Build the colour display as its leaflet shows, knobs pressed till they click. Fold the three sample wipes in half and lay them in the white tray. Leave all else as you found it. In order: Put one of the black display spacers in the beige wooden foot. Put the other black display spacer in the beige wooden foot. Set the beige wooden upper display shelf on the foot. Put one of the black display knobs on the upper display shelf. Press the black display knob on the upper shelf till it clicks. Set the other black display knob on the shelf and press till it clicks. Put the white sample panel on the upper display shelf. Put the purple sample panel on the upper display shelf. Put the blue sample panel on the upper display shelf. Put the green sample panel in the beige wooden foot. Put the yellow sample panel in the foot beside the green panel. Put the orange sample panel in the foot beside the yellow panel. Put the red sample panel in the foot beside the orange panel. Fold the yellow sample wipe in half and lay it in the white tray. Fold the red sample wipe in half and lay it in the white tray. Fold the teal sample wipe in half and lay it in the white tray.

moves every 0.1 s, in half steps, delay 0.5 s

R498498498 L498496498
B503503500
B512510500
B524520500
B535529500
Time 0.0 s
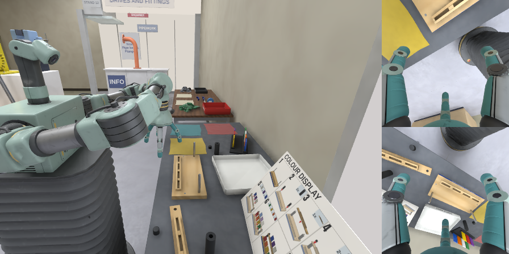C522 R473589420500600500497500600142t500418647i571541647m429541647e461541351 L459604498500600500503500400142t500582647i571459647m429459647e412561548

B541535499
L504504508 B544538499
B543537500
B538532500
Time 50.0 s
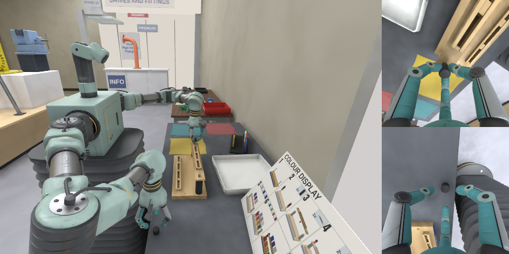C522 R471641372500600500412500547050t500467647i529516647m471516646e448570307 L510621499500600500453500412016t500515646i514492646m485491645e469568555

Lt500476484i472505479m517535477
Lt500481489i477502486m511532485
Lt500483490i480500488m508530488
hold
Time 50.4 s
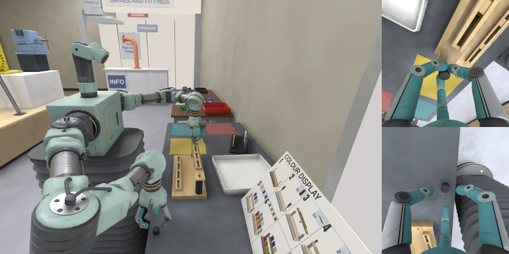C522 R471641373500600500412500547050t500467647i529516647m471516646e448570307 L510621499500600500453500412012t500509643i506507638m504477639e469568556

L498498502500500502500m508530487
L498498500502500506500
L498500500504500512500
L498502498505500518500
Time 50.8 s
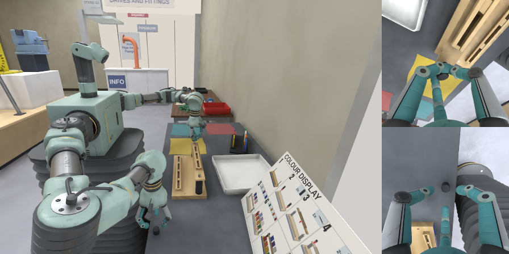C522 R471641373500600500412500547050t500467647i529516647m471516646e448570307 L510621499500600500453500412013t500509643i506509640m505478639e468568556

L498502498507500524500
L498502496509500526500
L500502496509500528500
L498502496509500528500
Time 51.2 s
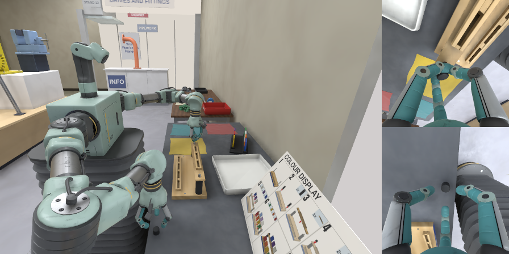C522 R471641373500600500412500547050t500467647i529516647m471516646e448570307 L510621499498600500453500412013t500509643i506509640m505478639e469568556

L500502498507500526500
L498502498507500524500
L498502498505500520500
L498500498506500516500
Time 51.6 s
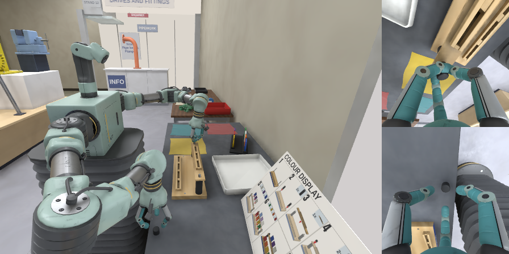C522 R471641373500600500412500547050t500467647i529516647m471516646e448570307 L510622499486599505453497412013t500509643i506509640m505478639e472566551

L498498500504500512500
hold
hold
hold
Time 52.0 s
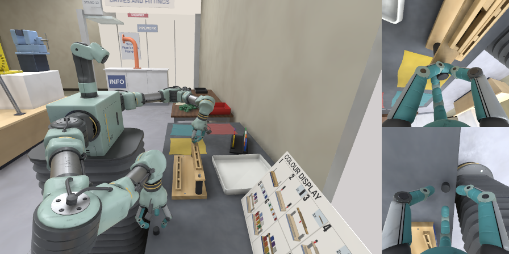C522 R471641373500600500412500547050t500467647i529516647m471516646e448570307 L510623498471595509454494412013t500509643i506509640m505478639e477564545

hold
hold
L498500500
L498502502
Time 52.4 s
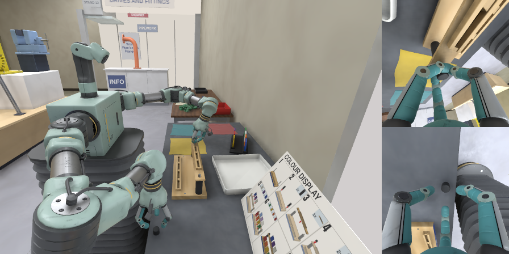C522 R471641373500600500412500547050t500467647i529516647m471516646e448570307 L509623498465593511454493411013t500509643i506509640m505478639e479563541

L496502502
L496504502
L496504502
L498504502
L498504502
L498504502
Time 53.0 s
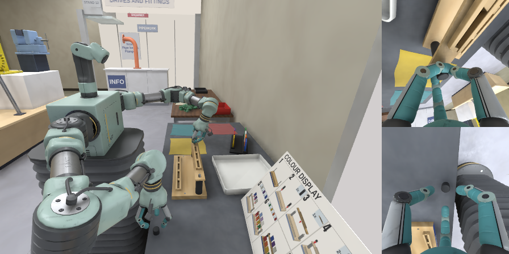C522 R471641373500600500412500547050t500467647i529516647m471516646e448570307 L510623498465593511454493411013t500509643i506509640m505478639e479563541

L498504502
L498504502
L498504502
L498504502
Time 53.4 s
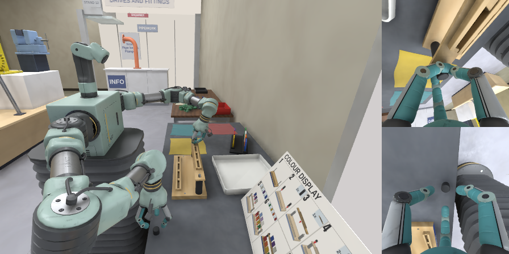C522 R471641373500600500412500547050t500467647i529516647m471516646e448570307 L509624498465593511454493411013t500509643i506509640m505478639e479563541

L498504502
L498504502
L498504502
L498506502
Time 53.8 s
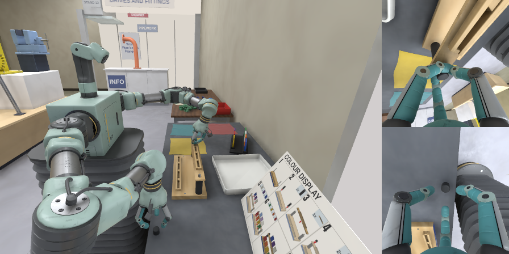C522 R471641373501600500412500547050t500467647i529516647m471516646e448570307 L509625498465593511454493411013t500509643i506509640m505478639e479564541

hold
L498506502t500481488i478500485m510531485
Lt500478485i475502480m513533481
L498508502t500476483i471504476m516534477
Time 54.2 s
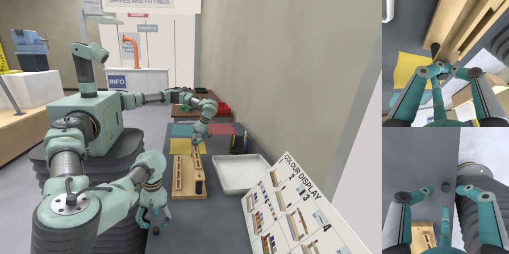C522 R471641373500600500412500547050t500467647i529516647m471516646e448570307 L509626498465593511454493411013t500509643i506509640m505478639e479565541

Lt500475482i470505473m517535475
L498498502
hold
hold
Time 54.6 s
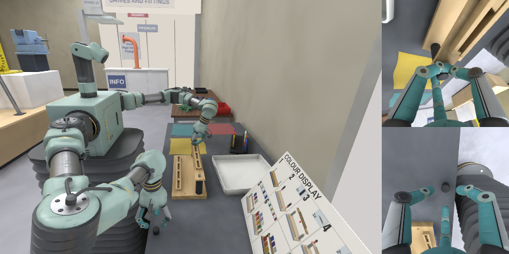C522 R471641373501600500412500547050t500467647i529516647m471516646e448570307 L509626498465593511454493411012t500509643i506509640m505478639e479565541

hold
hold
hold
Li471506473m516533476
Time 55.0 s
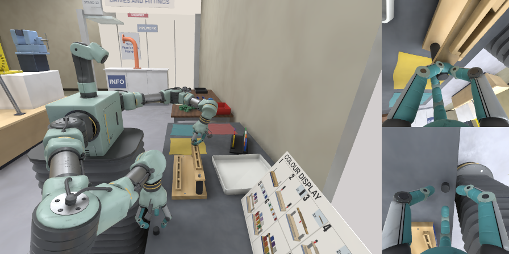C522 R471641373501600500412500547050t500467647i529516647m471516646e448570307 L509626498465593511454493411012t500509643i506509641m506478639e479565541

Lt500485490i479502483m509528485
Lt500505500i500490499m490517500
Lt500520503i518479505m472506507
Lt500522504i521477507m468504508
Lt500521503i522475507m472503505
Lt500507501i520478506m481500502
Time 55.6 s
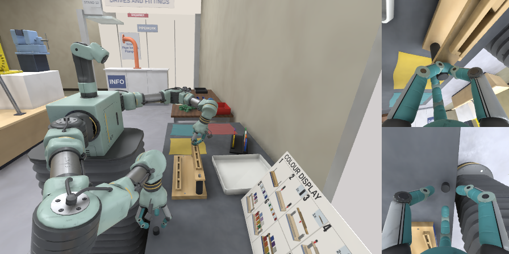C522 R471641373500600500412500547050t500467647i529516647m471516646e448570307 L509626498465593511454493411012t500509643i506509641m506478639e479565541

Lt500500501i519478505m495501500
Lt500497500i519480506m502502500
Li519479506m505502500
L498510506i520480507
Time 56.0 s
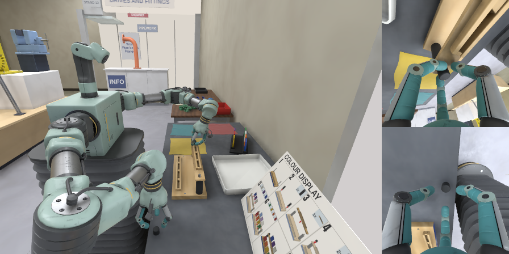C522 R471641373500600500412500547050t500467647i529516647m471516646e448570307 L510626498465593510454493411028t500525646i516501641m484482645e479564541

Li521481507
Li523480507
Li524481507
Li525481506
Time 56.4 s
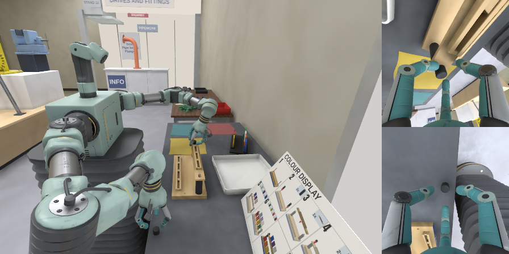C522 R471641372501600500412500547050t500467647i529516647m471516646e449570307 L509625498465593510454493412044t500532647i521488642m470484647e479564541

Rt500504500i496498500m503498500 Li526480506
R500502502t500503499i496498499m503498499 L500514510500498498500i527480506
R500506502t500508497i491495497m509495497 L500514510498498494500i528480506
R500512502t500502500i499499500m501500500 L500514510498498490500
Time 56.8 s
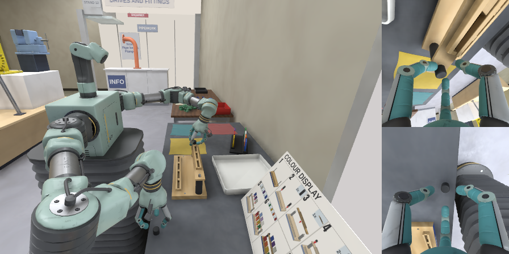C522 R471641372501600500412500547050t500467647i529516647m471516646e449570307 L509625497466593510454493412043t500531647i522486643m473485647e479564541

R500512504t500505499i495497499m505497499 L500514510498500488500i528480506
R500514504t500497501i503502501m498502501 L500514510498500488500i528481505
R500514502t500498501i502501501m498501501 L500514510496500488500i529481505
R500514502 L500514510496500488500i529482504
